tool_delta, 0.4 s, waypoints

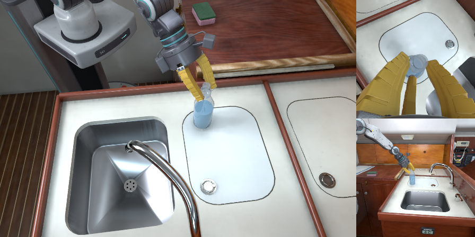R 70 508 395, 48 76 -43, -29 -32 -90, 32. Camera 1526, 1 85 53, 100 -1 0

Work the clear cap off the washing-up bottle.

R499500501500500500531
